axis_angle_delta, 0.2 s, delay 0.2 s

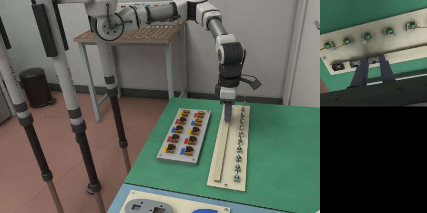R 701 -102 828, 0 1 -100, 0 -100 -1, 23. Base. Camera 752 -934 1346, -29 82 -50, 95 29 -8

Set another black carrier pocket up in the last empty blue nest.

position: -1.5 -0.7 1.6; gripper: 1.9
base: 0.0 0.0 0.0
